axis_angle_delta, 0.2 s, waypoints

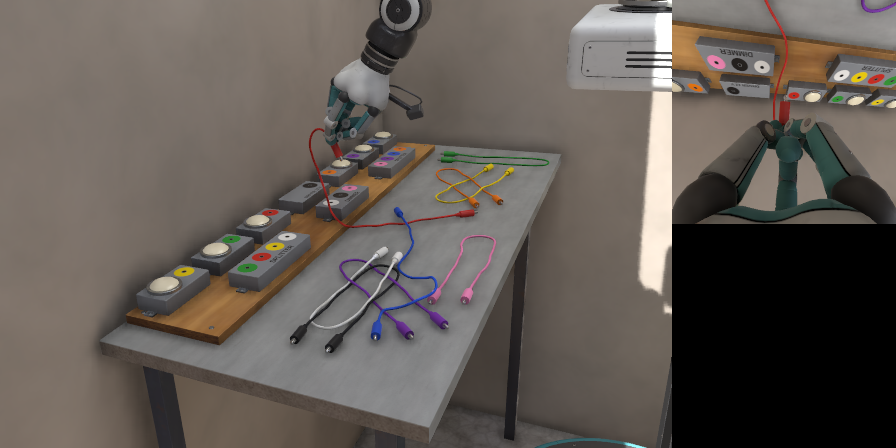R 557 82 181, 51 6 -86, 62 67 41, 18, tips 0 20 116, -5 4 131, 4 8 143, 15 -16 88, -10 -3 145. Base. Camera 78 1074 473, 41 -83 -38, -91 -42 -5

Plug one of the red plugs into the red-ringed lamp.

position: 5.5 2.0 -1.3; rotation: 0.11 -0.93 -0.35 12.2; gripper: 1.7; thumb: 0.0 0.3 -0.3; index: -0.9 0.0 -0.9; middle: -0.9 -0.8 -0.8; ring: -0.3 -0.1 0.5; little: 0.8 0.6 -0.6
